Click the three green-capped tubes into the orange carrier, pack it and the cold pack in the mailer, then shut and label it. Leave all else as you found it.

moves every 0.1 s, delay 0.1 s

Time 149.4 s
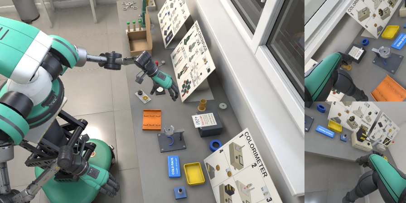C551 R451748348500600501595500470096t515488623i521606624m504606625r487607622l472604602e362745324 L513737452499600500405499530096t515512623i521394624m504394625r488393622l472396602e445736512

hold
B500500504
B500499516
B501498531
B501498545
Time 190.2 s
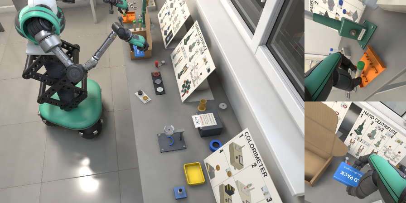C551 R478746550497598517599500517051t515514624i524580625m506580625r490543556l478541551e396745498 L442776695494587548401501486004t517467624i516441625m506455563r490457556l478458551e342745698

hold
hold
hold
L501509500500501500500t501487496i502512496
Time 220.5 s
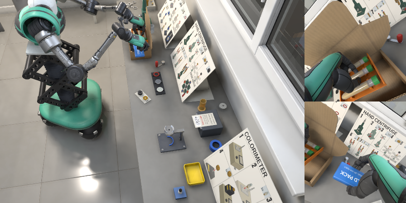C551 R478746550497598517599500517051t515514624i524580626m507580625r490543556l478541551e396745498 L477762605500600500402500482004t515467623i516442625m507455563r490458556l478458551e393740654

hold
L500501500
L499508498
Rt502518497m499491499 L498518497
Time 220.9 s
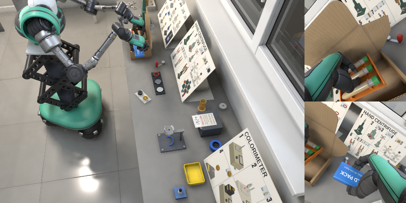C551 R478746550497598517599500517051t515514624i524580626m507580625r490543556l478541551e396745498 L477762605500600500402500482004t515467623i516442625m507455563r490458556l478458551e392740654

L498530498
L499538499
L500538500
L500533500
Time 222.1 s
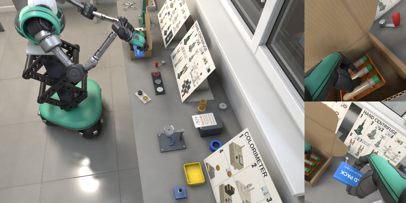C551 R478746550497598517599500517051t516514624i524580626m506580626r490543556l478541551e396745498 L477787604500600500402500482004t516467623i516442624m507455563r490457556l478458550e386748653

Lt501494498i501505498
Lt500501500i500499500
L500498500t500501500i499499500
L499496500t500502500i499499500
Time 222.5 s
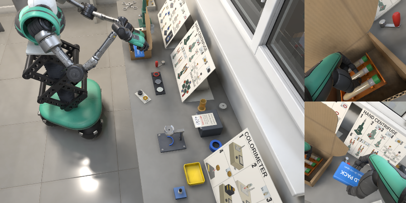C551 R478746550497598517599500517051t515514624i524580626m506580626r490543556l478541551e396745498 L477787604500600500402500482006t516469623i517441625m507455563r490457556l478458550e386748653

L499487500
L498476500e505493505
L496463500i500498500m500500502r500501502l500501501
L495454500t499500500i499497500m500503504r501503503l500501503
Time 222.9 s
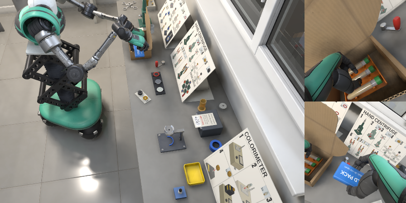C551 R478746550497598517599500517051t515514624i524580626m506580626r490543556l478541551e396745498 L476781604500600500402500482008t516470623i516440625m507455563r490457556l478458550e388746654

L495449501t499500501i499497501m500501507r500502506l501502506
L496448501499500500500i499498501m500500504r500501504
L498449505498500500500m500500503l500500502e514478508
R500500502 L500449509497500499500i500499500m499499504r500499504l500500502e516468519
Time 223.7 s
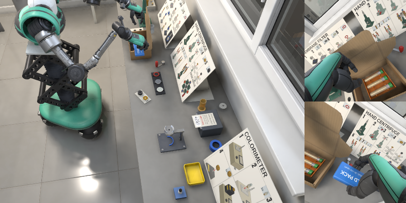C551 R478748556497598517599500517051t515514624i524580626m506580626r490543556l478541551e397746501 L475738609503600494402501480010t515470624i515435626m506456572r490459565l478461558e398727663

R495515548 L504457520493498499500
R495514549 L506463528490497498500m500500501l500500501
R495515549t499517497m500490498 L508476536487496497500
R495515549 L509488542485495496500
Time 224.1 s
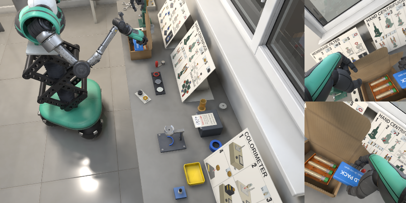C551 R476754573497599517599500517051t515514624i524580626m506580626r490543556l478541551e400749512 L477720615505599485403501477011t515471624i515435626m506456574r490459566l479461559e399720667

R495515549 L509501545484495496500
R495514546 L509510544485495496500
R496511537 L509524539486495496500
R497507527 L508535533488495496500e474526518
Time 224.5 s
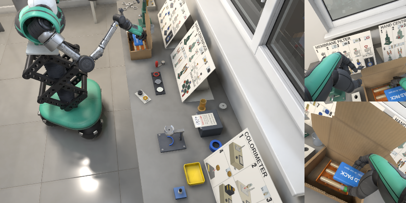C551 R473761597497599517599500517051t514514624i524580626m506580626r490543556l478541551e402751525 L481717635513591462405501469011t515471624i515435626m506456574r490460566l479461560e392726677

R498503514 L506543526490496497500
R499501504t502518497 L504545520492497498500
L503538514495498499500
L502527510497499499500
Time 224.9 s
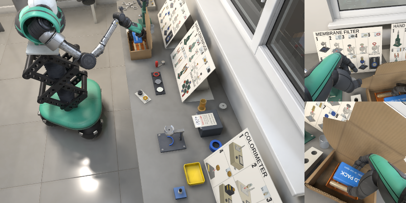C551 R472764605497599517599500517051t514514624i524580626m506580626r490543556l478541551e402751530 L484734647520584449407500464011t515471624i515435626m506456574r490460566l479461560e381738682

L501514505
L500505501
hold
L499499499500500500500
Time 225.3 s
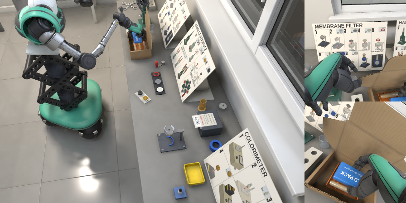C551 R472764604497598517599500517051t514514624i524580626m506580626r490543556l478541551e402751529 L485742649521582447407500463011t515471624i515435626m506456574r490460566l479461560e377741683

L499499500
hold
R499502500
R499507499500501500500
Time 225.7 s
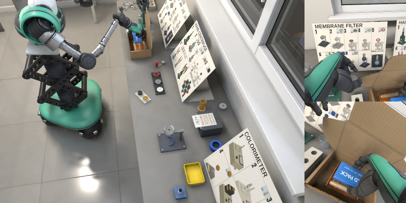C551 R472764604497598517599500517051t514514624i524580626m506580626r490543556l478541551e402751529 L485742649521582447407500463011t515471624i515435626m506456574r490460566l479461560e377741683

R499516499
R499525499
R499529500
R500526500
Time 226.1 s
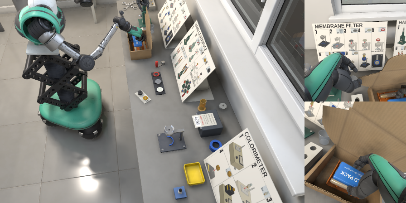C551 R472771604497598517599500516051t514514624i524580626m506580626r490543556l478541551e400753529 L485742649521582447407500463011t515471624i515435626m506456574r490460566l479461560e377741683

R500520500
R500515499
R499510500
hold
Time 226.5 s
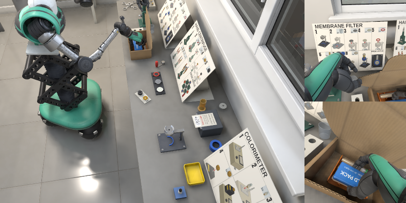C551 R472781604497598517599500516051t514514624i524580625m506580626r490543556l478541551e397756528 L485742649521582447407500463011t515471624i515435626m506456574r490460566l479461560e377741683

R499502500t503518497
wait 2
Rt501509499i499496500m500495499
R499501500t499500500i499500500m500499500
Rt500499500i500501500m500501500
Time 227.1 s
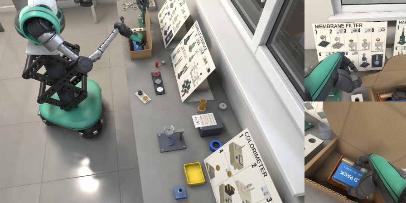C551 R472781604498598517599499516051t515514624i523580626m506580626r490543556l478541551e396756528 L484742649521582447407500463011t515471624i515435626m506456574r490460566l479461560e377741683

R499498500t500499500i500502500m500502500
R499489500t500498500i501502500m500502500
R498477500t500498500i500503500m500503500e508493499
R496463500t500495500i500504500m500504500r500499504l500499501
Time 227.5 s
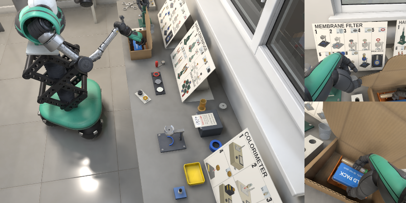C551 R472778604497598517599500516056t515511624i524583626m506583626r490543556l478541551e397756528 L485742649521582447407500463011t515471624i515435626m506456574r490460566l479461560e377741683

R495455499t500497500i500503500l501498505
R494450500r500498507
R494449500499500500500l500499503
R493449499499500499500r500501503l500500502
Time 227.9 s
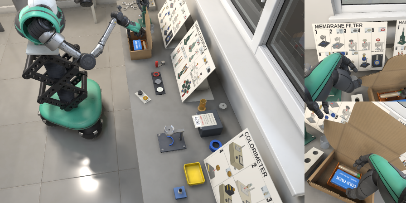C551 R470761604498598517599500516063t515508624i524586626m506586626r490542561l479539555e402751529 L485742649521582447407500463011t515471624i515435626m506456574r490460566l479461560e377741683

R493450499499500498500r500500502l500500502e518481506
R494449500r500500502e523473501
R494449499499500499500r500499502l500500502e523470502
R494451499498500499500e521468502
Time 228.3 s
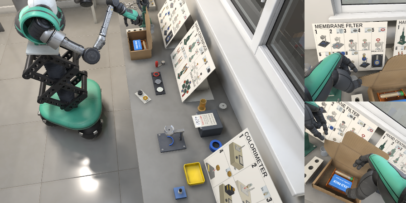C551 R467736603500599516599497515063t515508624i524586626m506586626r490541565l478539558e410743531 L485742649521582447407500463011t515471624i515435626m506456574r490460566l479461560e377741683

R495454500499500498500e519468501
R500463500498500497500l501500501e515473503
R508475501497500496500
R520486504496500494500
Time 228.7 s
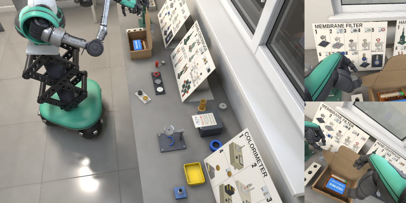C551 R466719603504599513599494516063t515508624i524586626m506586626r490541566l479539559e418730532 L484742649521582447407500463011t515471624i515435626m506456574r490460566l479461560e377741683

R531493506495501491500
R540496507495501490500e507480502
R544497508496500492500e508476501
R538497505497500494500e506481504
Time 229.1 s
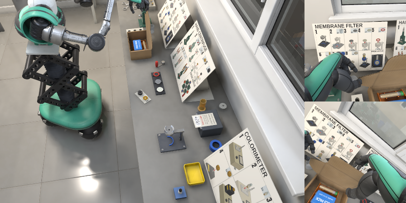C551 R481715606516599505597484516063t515508624i524586626m506586626r490541566l479539559e421722534 L485742649521582447407500463011t515471624i515435626m506456574r490460566l479461560e377741683

R528498504498500496500e504489506
R515499502
R505500501
R500499500
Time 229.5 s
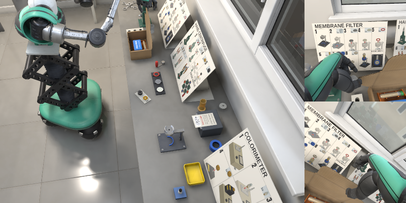C551 R491715607520598503597480516063t515508624i524586626m506586626r490541566l479539559e423716536 L485742649521582447407500463011t515471624i515435626m506456574r490460566l479461560e377741683

hold
hold
hold
R500512500t500507501i500495500m500494500
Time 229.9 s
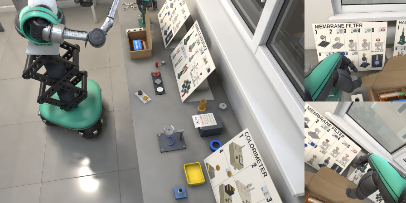C551 R491715607520598503597480516063t515508624i524586626m506586626r490541566l479539559e423716536 L485742649521582447407500463011t515471624i515435626m506456574r490460566l479461560e377741683

R499524501t500512501i500490500m500489500
R499528500t500512500i500489500m500488500
R499523500t500510500i500488500m500487500
R499514500t500509500i500494500m500494500
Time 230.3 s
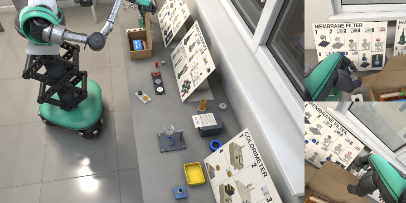C551 R491724607520598503597480516041t515519625i524576626m506575626r490541566l479539559e422721535 L485742649521582447407500463011t515471624i515435626m506456574r490460566l479461560e377741683

Rt500503500i500494500m500494500
Rt500504500i500496500
R500499500t501504499i500496499m500496499
Rt500502500i500499500m500499500
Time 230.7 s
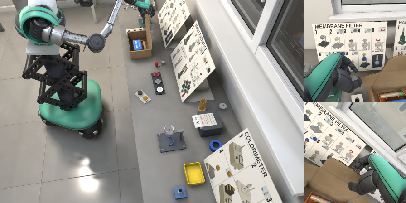C551 R491727607520598503597480516028t515525625i524568626m506568626r490541566l479539559e421723534 L485742649521582447407500463011t515471624i515435626m506456574r490460566l479461560e377741683

hold
Rt500504500i500496500m500495500
Rt500505500i500495500
Rt500506500i500494500m500494500
Rt500505500i500495500m500495500
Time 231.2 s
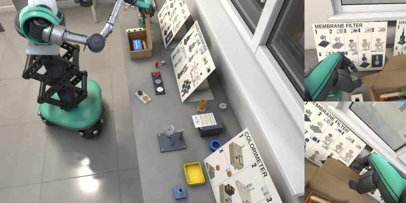C551 R491726607520598503597480516019t515530625i524564625m506563625r490541566l479539559e421723534 L485742649521582447407500463011t515471624i515435626m506456574r490460566l479461560e377741683

Rt500505500i500495500m500495500
Rt500505500i500494500m500494500
Rt500505500i500495500m500494500
Rt500505500i500494500m500494500
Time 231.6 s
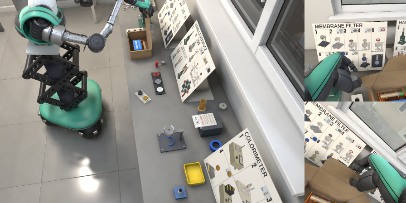C551 R491726608520598503597480516007t515536625i524558626m506557626r490541566l479539559e421723534 L485742649521582447407500463011t515471624i515435626m506456574r490460566l479461560e377741683

Rt500505500i500494500
Rt500504498i499498499m500498498
Rt501511496i499496498m499495497r500500498l500500498
Rt502517493i498494496m499492495r500500497
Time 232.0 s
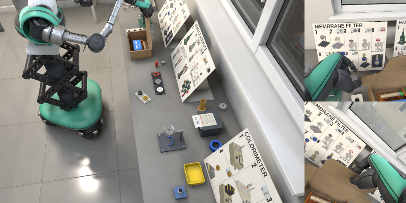C551 R491726608520598503597480516000t515538625i524553626m507553626r490541566l479539559e421723534 L485742649521582447407500463011t515471624i515435626m506456574r490460566l479461560e377741683

R498500500501500497500t502517493i498493497l501500497
R495500499501500492500t502517494i498492497m499491496r500500497
R491501498502500487500r500500497l501500498
R488502498502500484500l500500498
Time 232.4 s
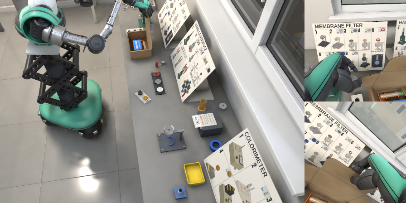C551 R491727608523597504596476516000t515540624i523553625m506553625r490541563l479539557e421725532 L485742649521582447407500463011t515471624i515435626m506456574r490460566l479461560e377741683

R487504498503500482500m500490495r500500497l500500498
R488505498503500482500
R489507498502500482500r500501497l500501498e488514481
R489509498502500482500e488514482
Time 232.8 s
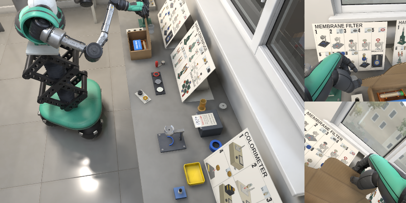C551 R486727607549587508585450514000t515541624i524554626m507554626r491540559l479539554e416732524 L484742649521582447407500463011t515471624i515435626m506456574r490460566l479461560e377741683

R489511499503500482500e486515483
R490514499503500482500r499501498l500501498e486516486
R492517499502500482500
R493520499502500482500
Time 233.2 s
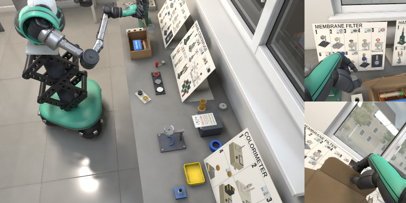C551 R482728606571569512568428511000t515541624i524555626m508554626r490541557l479541552e411738517 L484741649521582447407500463011t515471624i515435626m506456574r490460566l479461560e377741683

R494522499502500482500t501513495i498489496m497488494r500501499l500501500
R496525500502500482500 L502501500
R499526500502500483500e490511498
R501526500502500483500e493508501
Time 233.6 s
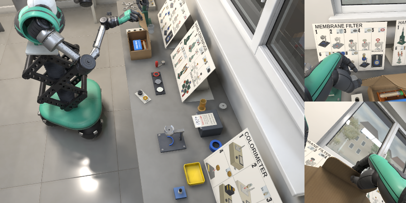C551 R478733605588546515545411507000t515543624i525555626m505555626r490542556l478542551e405744513 L484742649521582447407500463011t515471624i515435626m506456574r490460566l479461560e377741683

R502524500503500482500e494508505
R503524500503500482500t502515494i497491496e496507510
R504522500502500484500
R505519500501500488500
